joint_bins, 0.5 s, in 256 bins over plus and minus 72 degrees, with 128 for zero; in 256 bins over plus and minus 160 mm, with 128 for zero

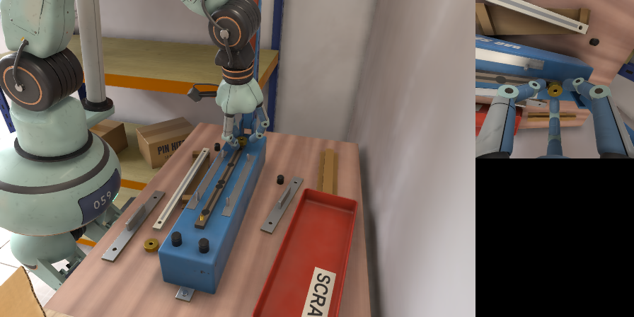R joints -8 7 119 14 43 -80, 372 106 105, -1 19 -98, 20 96 19, 33, tips 0 -25 147, 21 12 146, -21 12 147. Torso joints 208. Base. Camera 570 -490 453, -28 79 -54, 94 33 1

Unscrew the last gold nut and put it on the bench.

128 128 128 128 128 224 61 128 128 128 129 129 129 128 129 128 128 128 128 128
